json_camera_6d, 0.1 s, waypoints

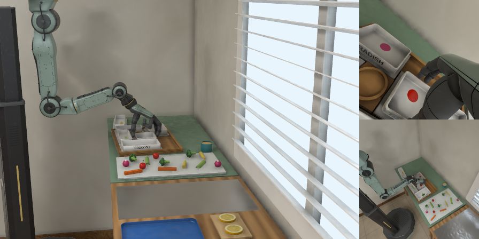R -177 69 2496, 0 97 24, 97 -6 22, 103, tips 19 -3 149, 31 119 149, 8 120 150, -14 52 67. Base. Camera 743, 0 -97 -25
{"arm": {"position": [-0.177, 0.069, 2.496], "rotation": [-0.229, -0.234, 0.945, 0.973, -0.058, 0.222], "gripper": 0.103, "thumb": [0.019, -0.003, 0.149], "index": [0.031, 0.119, 0.149], "middle": [0.008, 0.120, 0.150], "ring": [-0.014, 0.052, 0.067]}, "base": [0.000, 0.000, 0.000]}

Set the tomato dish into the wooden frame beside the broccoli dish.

{"arm": {"position": [-0.177, 0.056, 2.493], "rotation": [-0.220, -0.246, 0.944, 0.976, -0.059, 0.212], "gripper": 0.106, "thumb": [0.019, -0.005, 0.148], "index": [0.031, 0.118, 0.149], "middle": [0.008, 0.119, 0.150], "ring": [-0.014, 0.052, 0.067]}, "base": [0.000, 0.000, 0.000]}
